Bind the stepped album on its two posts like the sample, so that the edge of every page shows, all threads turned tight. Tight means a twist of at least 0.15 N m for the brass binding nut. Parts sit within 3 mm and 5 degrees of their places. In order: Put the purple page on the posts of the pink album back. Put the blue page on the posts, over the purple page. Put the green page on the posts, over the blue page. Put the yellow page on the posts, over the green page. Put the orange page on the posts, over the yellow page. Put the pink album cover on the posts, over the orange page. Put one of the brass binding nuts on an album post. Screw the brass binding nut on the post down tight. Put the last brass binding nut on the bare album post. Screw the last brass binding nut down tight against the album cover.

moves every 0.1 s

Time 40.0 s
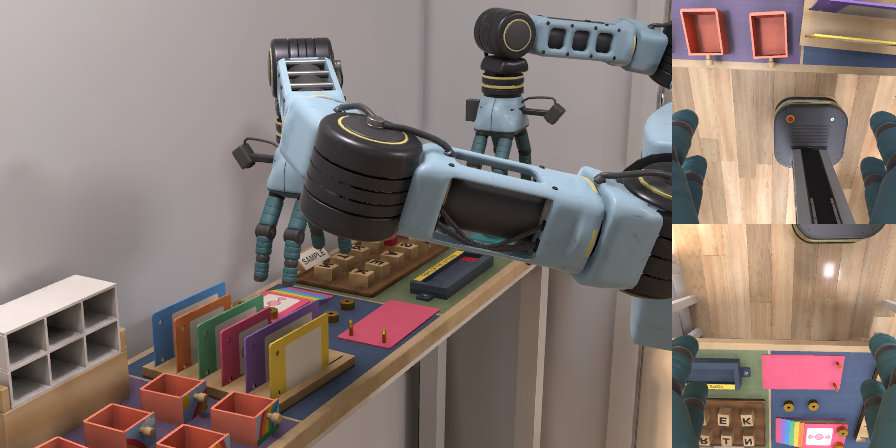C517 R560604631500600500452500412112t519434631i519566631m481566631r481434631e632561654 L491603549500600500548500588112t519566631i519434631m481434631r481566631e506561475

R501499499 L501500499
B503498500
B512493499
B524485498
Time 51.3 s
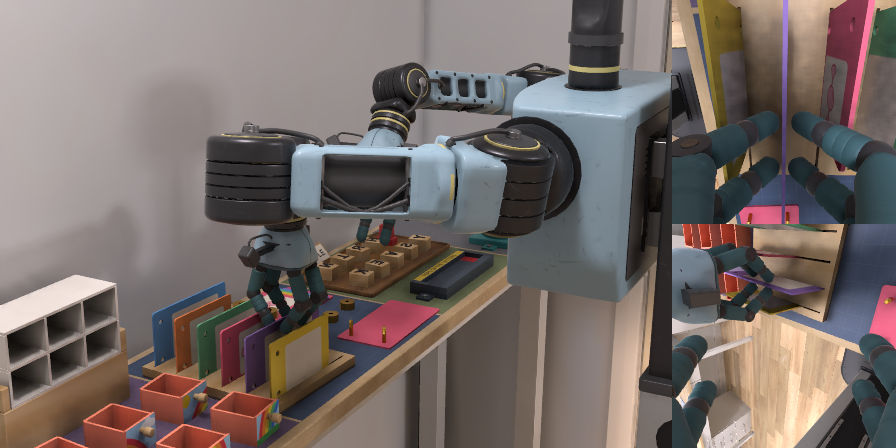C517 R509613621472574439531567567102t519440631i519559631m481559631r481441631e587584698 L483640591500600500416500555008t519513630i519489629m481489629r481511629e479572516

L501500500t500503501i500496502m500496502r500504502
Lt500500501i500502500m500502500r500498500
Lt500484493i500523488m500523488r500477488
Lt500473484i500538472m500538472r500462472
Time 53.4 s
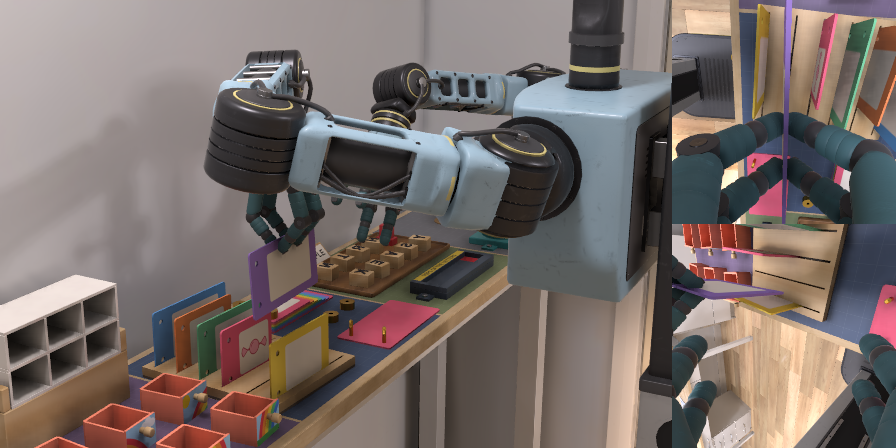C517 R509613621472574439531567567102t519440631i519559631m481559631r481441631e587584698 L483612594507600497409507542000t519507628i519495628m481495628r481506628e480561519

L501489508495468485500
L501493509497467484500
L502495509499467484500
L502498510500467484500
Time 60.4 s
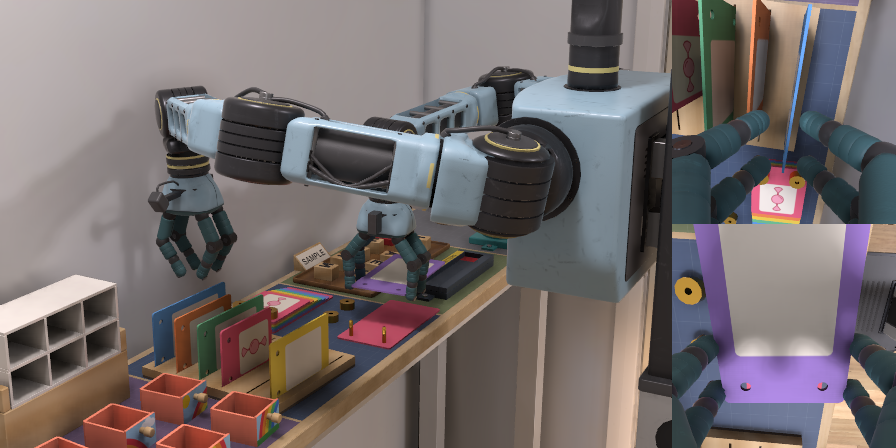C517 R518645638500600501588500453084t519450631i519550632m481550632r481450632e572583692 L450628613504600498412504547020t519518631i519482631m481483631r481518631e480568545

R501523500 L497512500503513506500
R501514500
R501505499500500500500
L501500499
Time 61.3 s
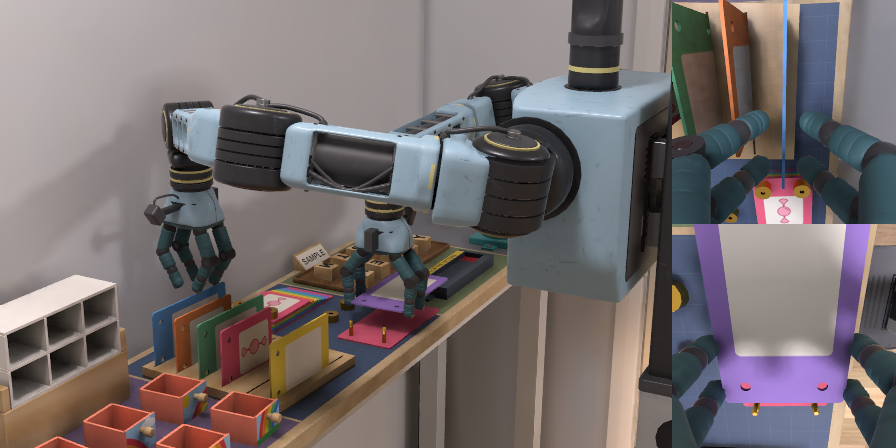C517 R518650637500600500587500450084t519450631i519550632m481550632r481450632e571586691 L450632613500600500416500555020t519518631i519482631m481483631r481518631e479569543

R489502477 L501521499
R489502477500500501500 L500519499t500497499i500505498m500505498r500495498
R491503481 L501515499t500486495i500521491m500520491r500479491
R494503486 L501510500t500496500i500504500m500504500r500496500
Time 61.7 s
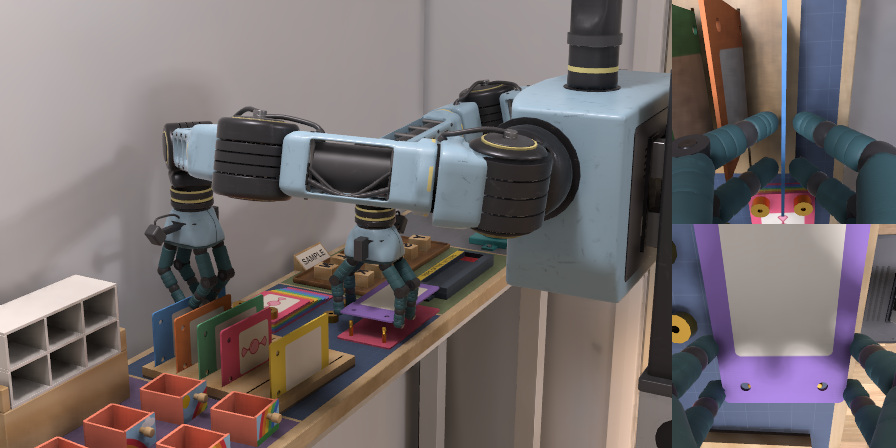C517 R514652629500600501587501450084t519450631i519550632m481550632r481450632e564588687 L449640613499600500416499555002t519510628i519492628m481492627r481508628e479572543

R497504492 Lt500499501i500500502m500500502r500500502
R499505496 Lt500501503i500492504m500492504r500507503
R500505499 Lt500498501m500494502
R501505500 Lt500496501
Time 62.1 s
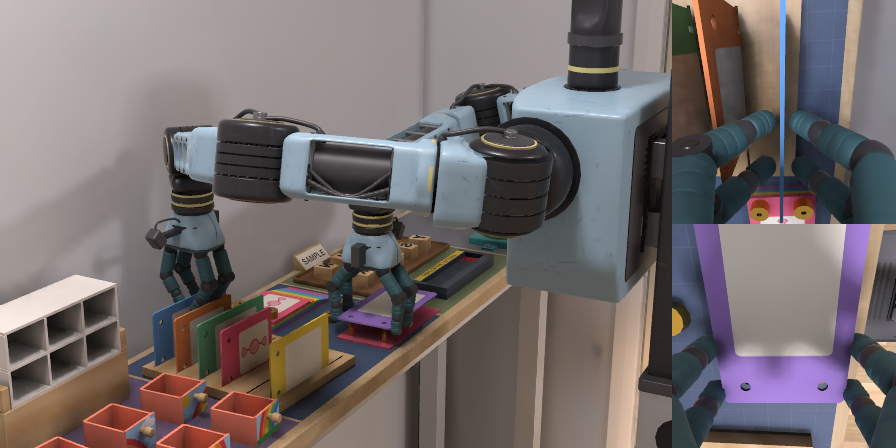C517 R513653627499600500587501450084t519450631i519550632m481550632r481450632e563589685 L449641613499600500416499555008t519511631i519487631m481487631r481514631e479573543

R501505500 Lt500495500
R501504500 Lt500495500i500499500
Lt500493496i500512495m500511496r500489496
Lt500482489i500531483m500530484r500470484
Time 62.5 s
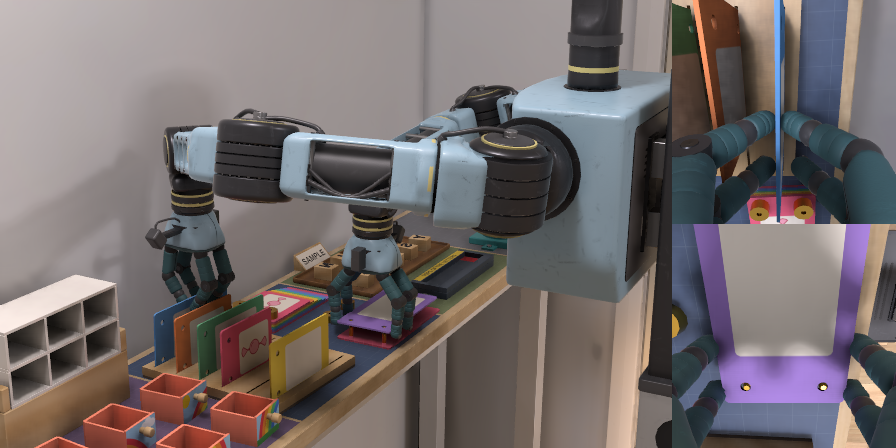C517 R513655628499600500587501450084t519450631i519550632m481550632r481450632e563590685 L449641613499600501416499555002t519505630i519487631m481486630r481513630e479573543

Lt500501501i500504501m500503501r500497501
Lt500500501i500500501m500499501r500505503
Lt500487493i500519490m500518491r500486493
R502501499 L501495499t500475482i500535473m500535474r500467475
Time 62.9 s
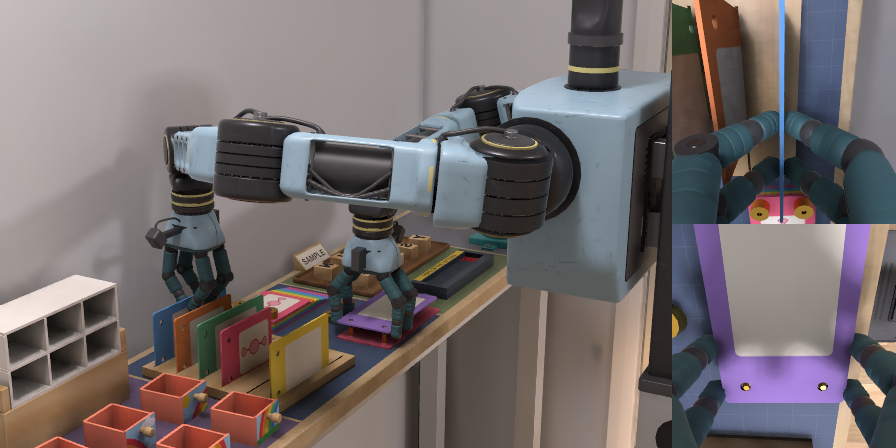C517 R513655628499600500587501450084t519450631i519550632m481550632r481450632e563590685 L449641613499600500416499555000t519505630i519492630m481492629r481505629e479573543

R502502499501500500500 L501486499t500470477i500540464m500539466r500463467
R502505499 L502474499t500472478r500465469
R502507499 L502463500i500539466
R501508500 L503455500
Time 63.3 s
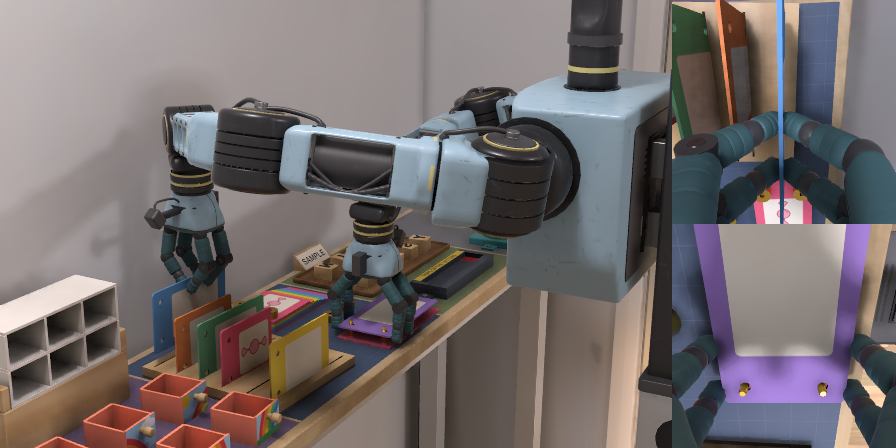C517 R513657627499600501587501450084t519450631i519550632m481550632r481450632e562590685 L450632613499600501416499555000t519504629i519492629m481493629r481504628e479570542

R501508500 L503452500t500473479i500539465
R501507500t500506501i500489501m500489501r500511501 L505453500500499499500
Rt500499500i500501500m500501500r500499500 L508457500499496498500
Rt500498500i500502500m500503500r500498500 L510465500498491496500
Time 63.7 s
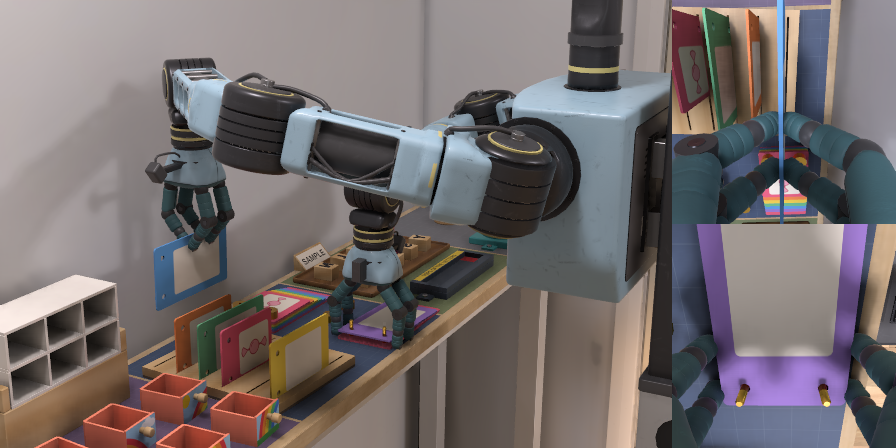C517 R513659627499600501587501450086t519449632i519551632m481551632r481449632e562591684 L451618613500600501416499554000t519504629i519493629m481493629r481504628e480564542

Rt500497500i500504500m500504500r500496500 L510475500496484493500
R501499500 L509484500495479491500
R501497500t500498500 L509489500495477489500
R501490500t500495500i500505500m500506500r500496500 L510492500496476489500r500466471
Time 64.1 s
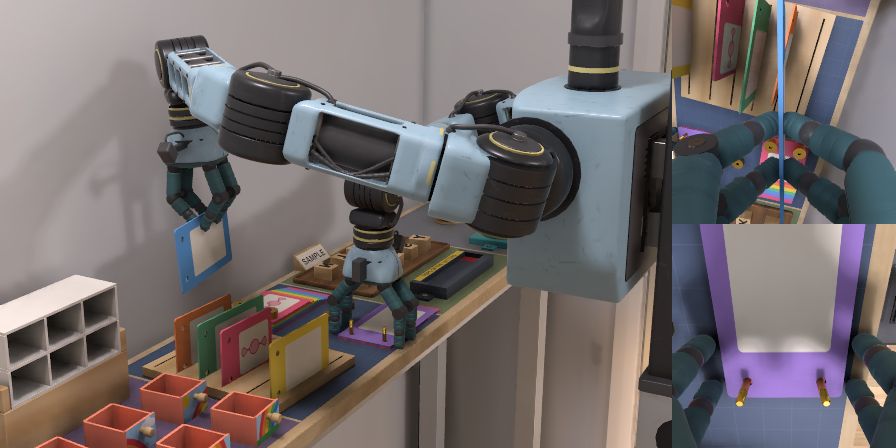C517 R513658627499600501587501450093t519445631i519555632m481554632r481445632e562591684 L454610613512599496406512531000t519504629i519493629m481493629r481504628e481561546

R501479500r500496500 L512493499497476488500
R501469499501495502500 L514495499498476488500
R501463498503487505500i500502499m500501499r500498499 L515497499499476488500
R501461498504477509500 L516498499500476488500
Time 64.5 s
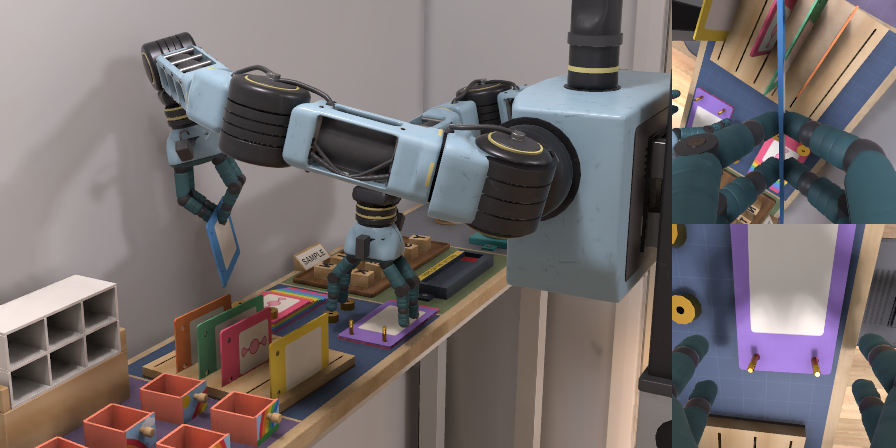C517 R513648627495600503591505458102t519441631i519559631m481559631r481441631e563587685 L459609613526597500404526502000t519504629i519493629m481493629r481504628e481562546

R501461498504471512500t500499500 L517500498501476488500e496503487
R502462498503468513500m500501500 L518501498502476488500
R501463498502467514500 L519503498503476488500
R501464498501467514500 L520504498503476488500
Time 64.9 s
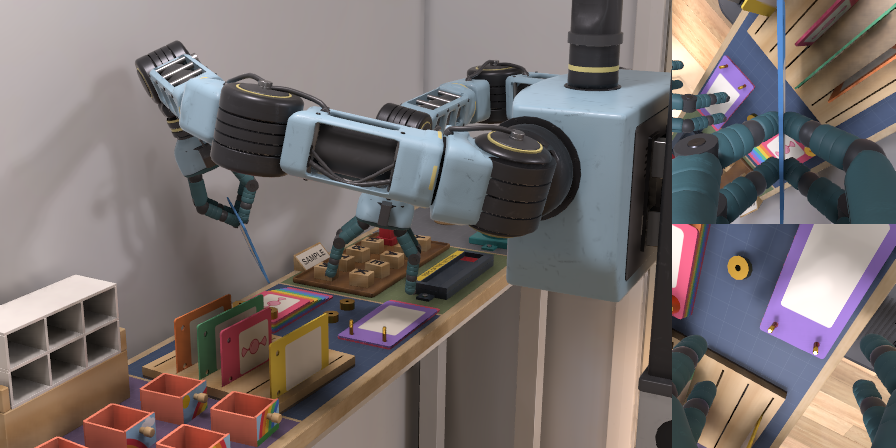C517 R513635627479598501598521495103t519440631i519559631m481560631r481441631e566580689 L465609613538592511411539476000t519504629i519493629m481493629r481504628e480564540

R500465497500467514500 L522505498504476488500
R500466497498467514500 L523506498505476489500
R499468497496467514500 L524507498506476489500
R498470497495467514500 L524508498507476490500
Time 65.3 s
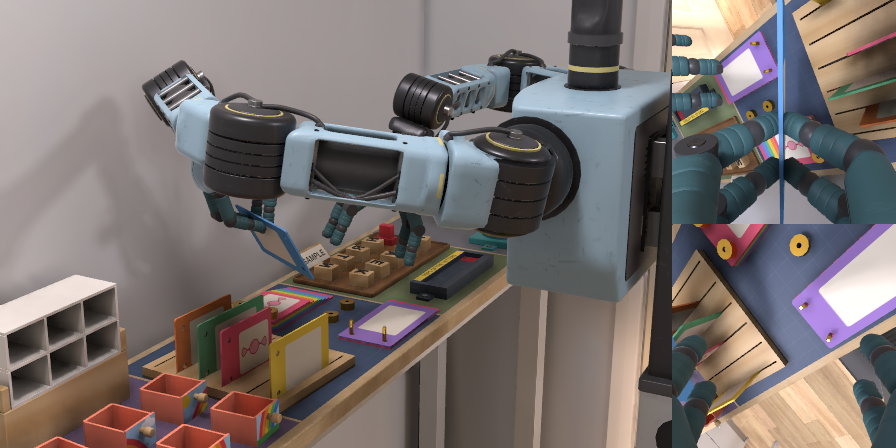C517 R512623625464593487587538532103t519440631i519559631m481560631r481441631e575577694 L473612613544585528428552455000t519504629i519493629m481493629r481504628e478567528

R498473496494467513500 L525508498508476490500
R498476496492466513500 L524509498508476490500
R497480496491466512500 L524509498509477491500t500473480i500539464r500466472
R496485496490466511500 L524509498509477492500
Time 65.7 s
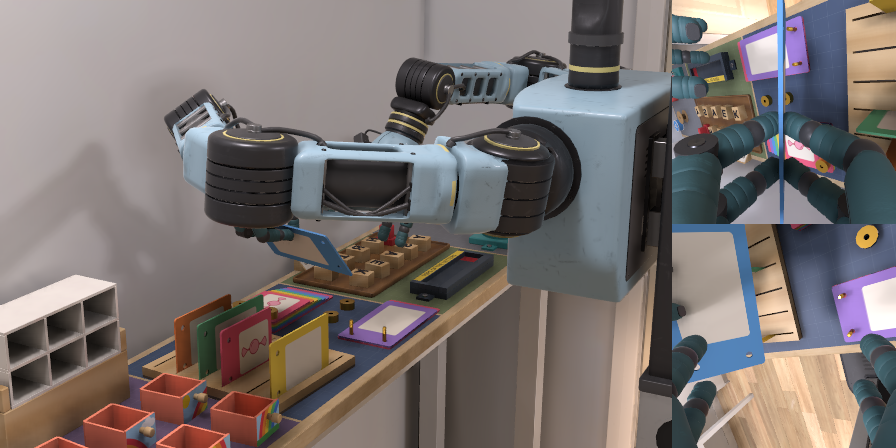C517 R511615623461585464562553558103t519440631i519559631m481560631r481441631e584578698 L481615613542577548449564442000t519504629i519493629m481493629r481505628e479571515

R496489495489467510500 L523509498510476493500
R496494495489470508500e507512502 L521507498510478494500
R497498495491477506500 L517505498508483495500
R498500496494484504500 L511502498506489497500
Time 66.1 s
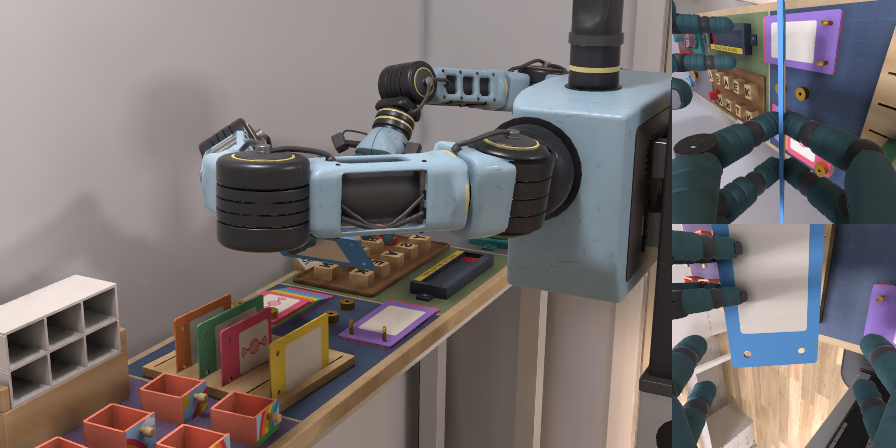C517 R509613621470576442535565567103t519440631i519559631m481560631r481441631e587582698 L487617613533568565469573439000t519504629i519493629m481493629r481505628e483574503

L506501499
hold
hold
R501500500 Lm500538466r500467473
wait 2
R499508492498500500500
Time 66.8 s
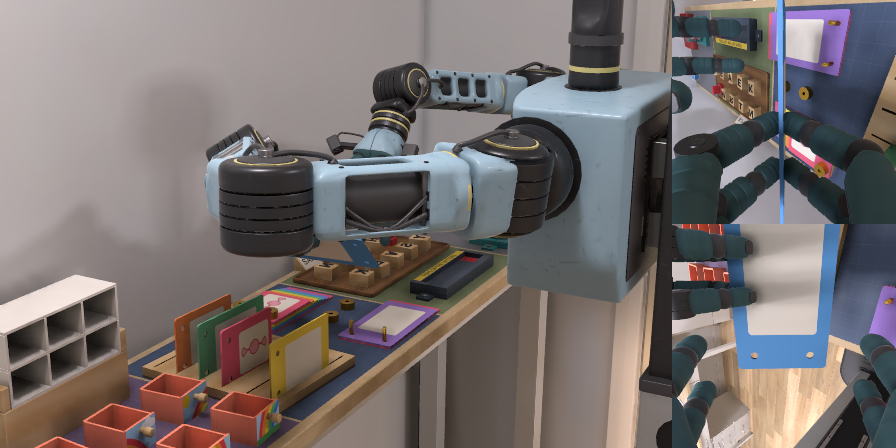C517 R509613621471574440531567568103t519440631i519559631m481560631r481441631e586584698 L488617613531567567471574440000t519504629i519493629m481493629r481505628e484574501

R497516485496501499500
R494522481
R493522481t500502500i500499500m500499500r500501500
R495517485t500504501i500492502m500493502r500508502
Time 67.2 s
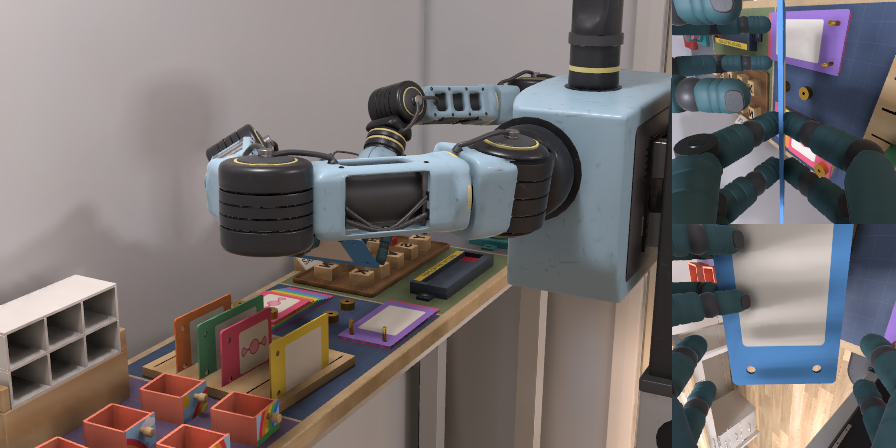C517 R508618616472573437532569565103t519440631i519559631m481560631r481441631e583587697 L488617613531567567471574440000t519504629i519493629m481493629r481505628e484574501

R497512489t500502500i500498500m500497500r500502500
R499505494500500501500t500504501i500491502m500492502r500509502
Rt500499499i500501499m500502499r500499499
Rt500505501i500492501m500493501r500508501
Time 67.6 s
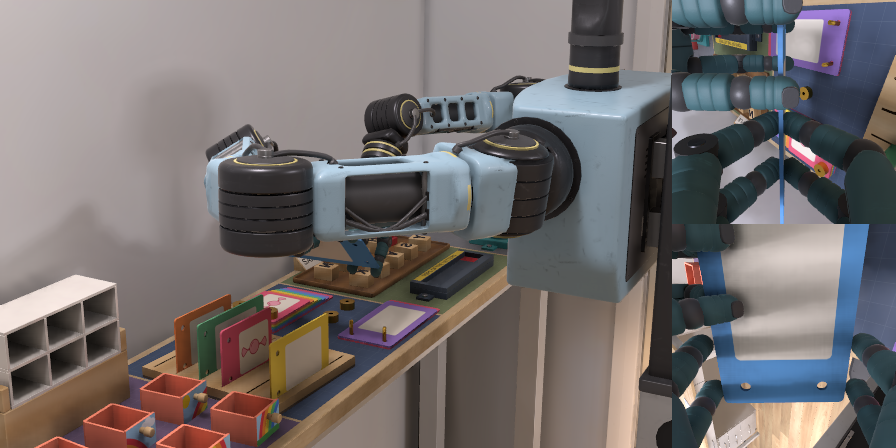C517 R506622613472573437532569565093t519444632i519553632m481554632r481447632e581589696 L488617613531567567471574440000t519504629i519493629m481493629r481505628e484574501

Rt500502499i500499499m500499499r500501499
Rt500503499i500498499r500503499 Li500540463r500467474
Rt500502499i500503499m500504499r500497499
Rt500504500
Rt500501500i500498500m500500499r500502500
Rt500506501i500488501m500489501r500512501
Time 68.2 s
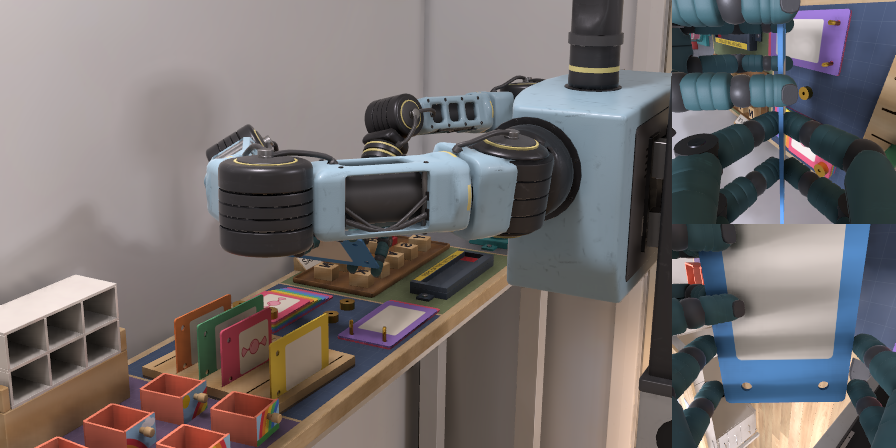C517 R506622613471572437532569565088t519448631i519553631m481554631r481448631e581589696 L488617613531567567471574440000t519504629i519493629m481493629r481505628e484574501

Rt500512501i500479501m500480501r500521501
Rt500516501i500475500m500476501r500525500
Rm500478501
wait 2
Li500540462r500468475
hold
R502500500
R502500501
hold
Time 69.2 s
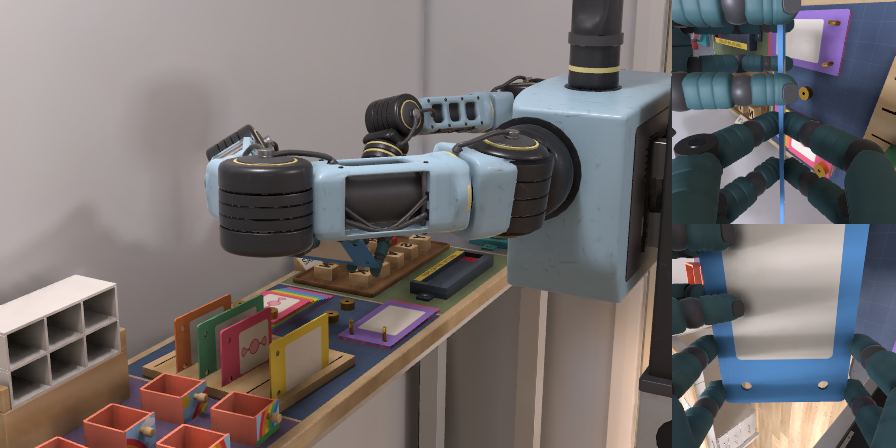C517 R506622613471572437532569565084t519450631i519550631m481551632r481450631e581589696 L488617613531567567471574440000t519504629i519493629m481493629r481505628e484574501

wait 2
Lt500478486i500533474m500531476r500474483
Lt500492496i500513493m500512494r500491495
Lt500501500i500499500m500499500r500501500
Lt500503500i500497500m500497500r500503500
Lt500505500i500496500m500495500r500504500
Lt500511500i500492500m500491500r500510501
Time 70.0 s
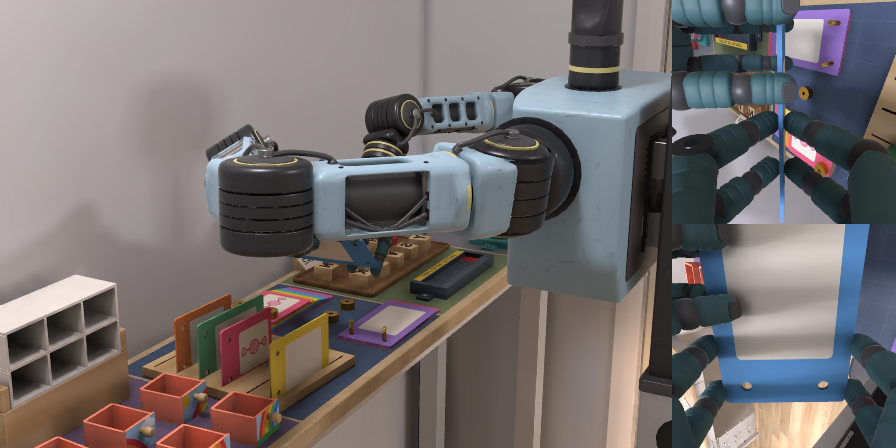C517 R506622613472573437532569565084t519450631i519550631m481551632r481450631e581589696 L488617613531567567471574440003t519508629i519489630m481489629r481508629e484574501

Lt500510501i500492501m500492501r500509502
Li500495501m500495502
L501499499
L499496496t500501501r500502501
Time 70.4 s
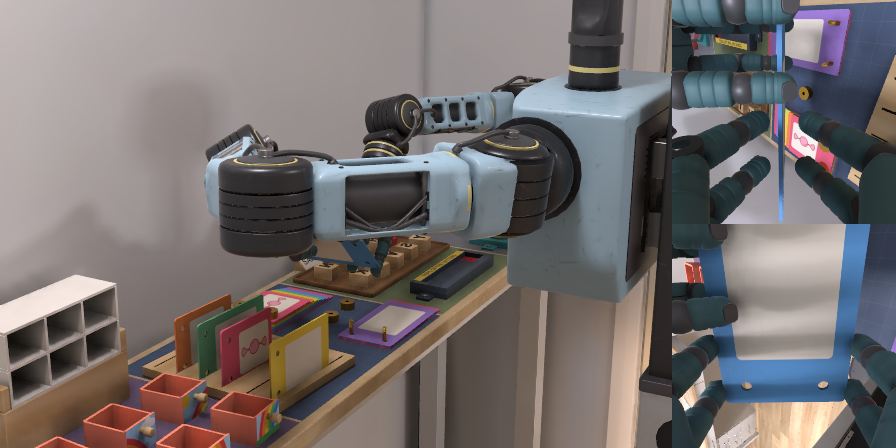C517 R506622613471572437532569565084t519450631i519550631m481551632r481450631e581589696 L488617613531567567471574440019t519517630i519482631m481482631r481516630e484574501

R501500500500501500500 L497492492
R504500504502505499500 L494489489498503501500
R507500509505511498500 L492490488496508502500
R510500514508519496500 L490492490493517504500
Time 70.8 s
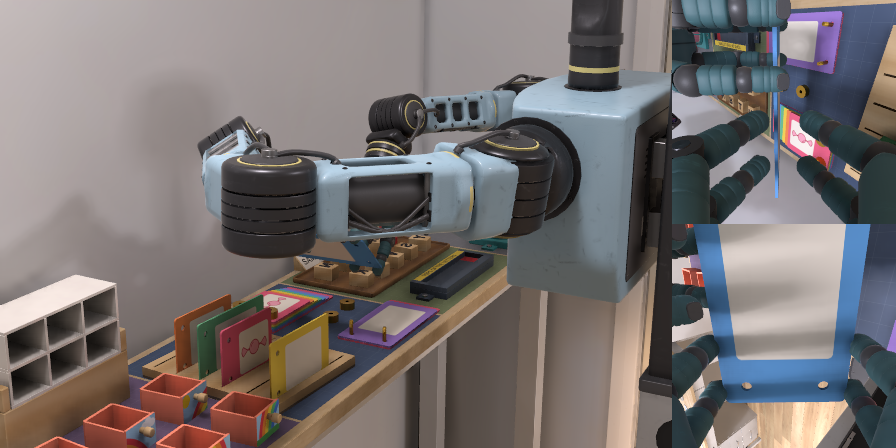C517 R507623614470573439535568565084t519450631i519550631m481551632r481450631e582588696 L486615610532568566470574439020t519518631i519482631m481482631r481517631e485573499

R512501518510526493500 L489496492490526506500
R513503520511531491500 L488499494488531509500e485489540
R513504521511533490500 L487501495488533511500
R512506521510533489500 L486503495489533513500
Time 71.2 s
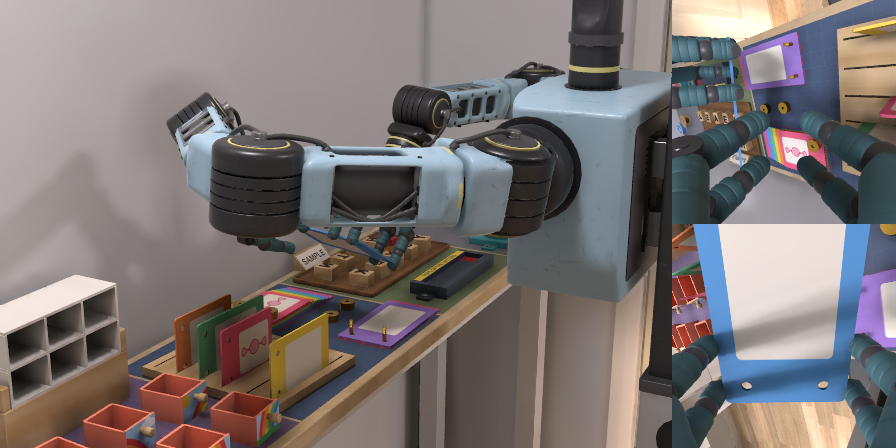C517 R511624621460584462563555555084t519450631i519550631m481551632r481450631e585582698 L482614607544579543443562446020t519518631i519482631m481482631r481518631e481571510

R512508521509533488500 L486505495490533513500
R511510519508533487500 L485507496491533514500
R511513518507533486500 L485508497492533515500
R510515517506532485500 L485510497494533516500
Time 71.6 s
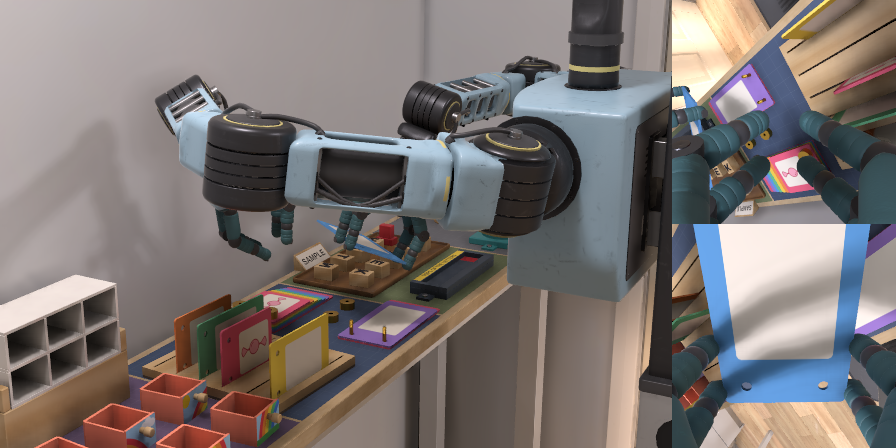C517 R515628629463592486587539530084t519450631i519550631m481551632r481450631e582580697 L476616605543589517417546468020t519518631i519482631m481482631r481518631e478568523

R509517516504532485500e482497492 L486512497496533517500
R508519513502532484500 L487513497498533517500
R506520511501533484500 L489514497499533517500
R505521509499533484500 L490515497501533517500
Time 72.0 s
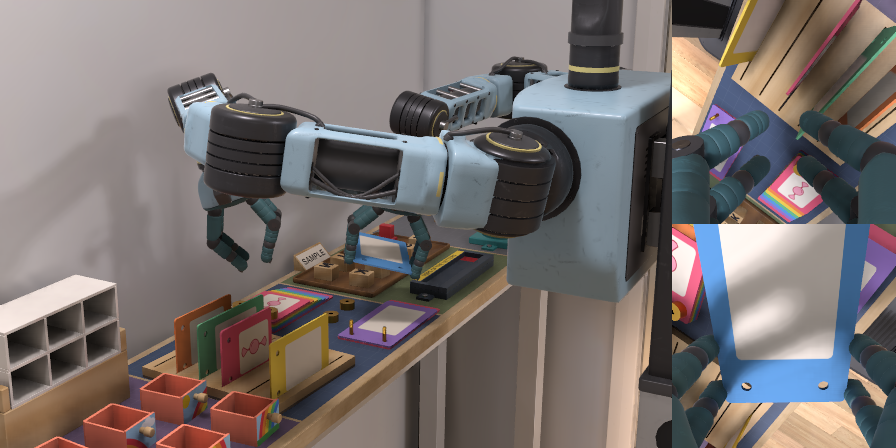C517 R517633634476597499597524499084t519450631i519550631m481551632r481450631e576580695 L471620604530595501405530498020t519518631i519482631m481482631r481518631e478567530

R504523508498533485500 L491516497502533517500e500498504
R504526506497531486500 L492517497504533516500e500499497
R503527504497528488500 L494517498505531515500e500500493
R502528502497519492500 L497517498505525512500
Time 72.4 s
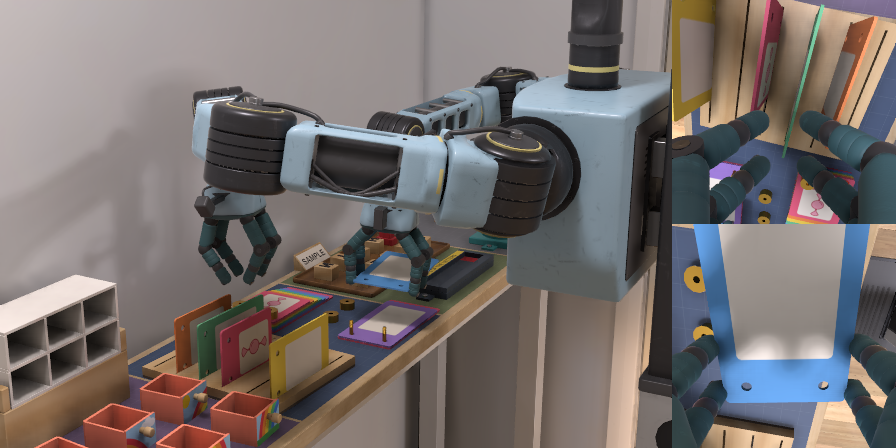C517 R519643637497600501591503458084t519450631i519550631m481551632r481450631e572584692 L467627603508600497409509541020t519518631i519482631m481482631r481518631e478567529

R501527501 L499515499504517508500
R501519501 L500510499502509504500
hold
R501502500
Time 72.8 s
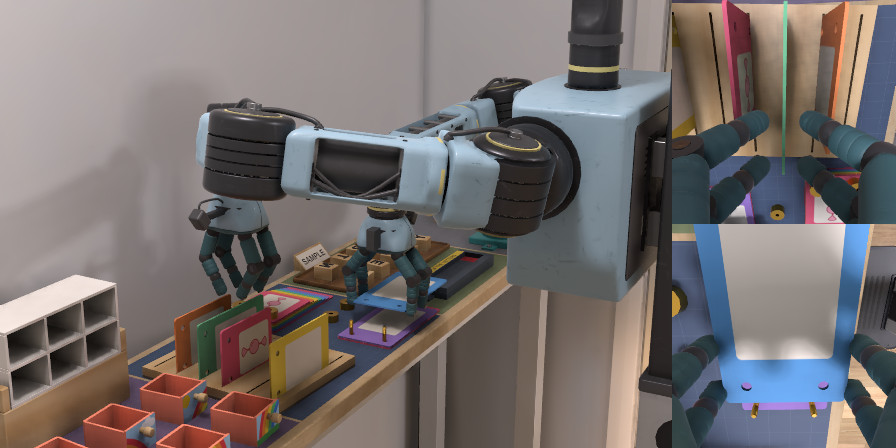C517 R519650638501600500587500450084t519450631i519550631m481551632r481450631e572588692 L466631603500600499416501555020t519518631i519482631m481482631r481518631e478568528

hold
hold
R497500493501501500500 L502507499501500500500
R492500486 L502515500501500501500
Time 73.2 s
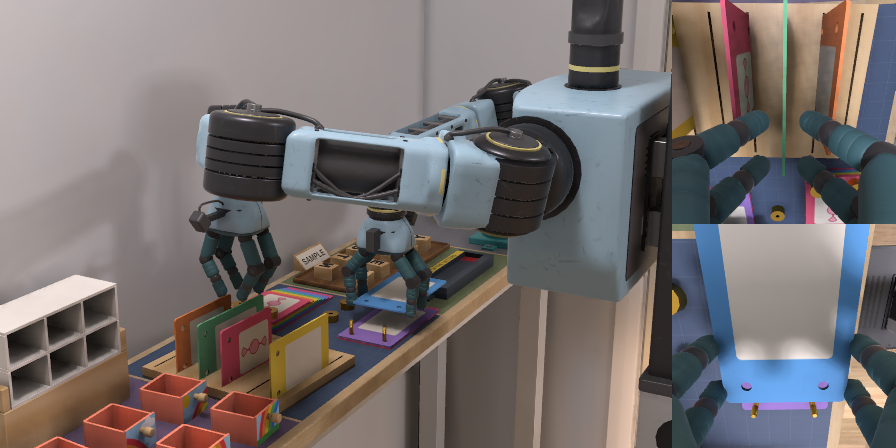C517 R518651637500600500586500450084t519450631i519550631m481551632r481450631e572588691 L466632603500600500416500555020t519518631i519482631m481482631r481518631e478568527

R489501479 L502520499
R488502477 L501520499t500496500i500504500m500504500r500496500
R490503480 L501517499t500491497i500512496m500513495r500487495
R492503484 L501513500t500496500i500503500m500504500r500495500
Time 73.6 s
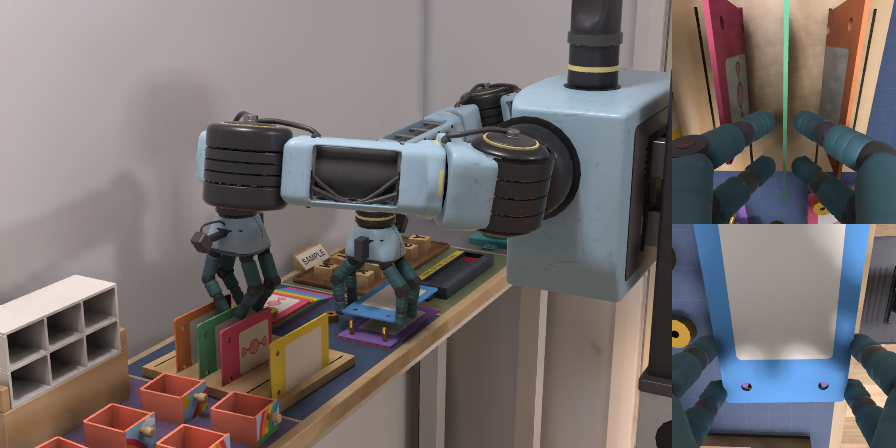C517 R514652629501600501586500449084t519450631i519550631m481551632r481450631e565589687 L466639602500600500416500555008t519512630i519488629m481489629r481511629e478571528

R495503490 Lt500496501i500503501m500503501r500497501
R498504494 L501503500m500501502r500499502
R500505497 Lt500496500i500502501m500503501r500497501
R501506499 Lt500494499i500504500m500505500r500495500
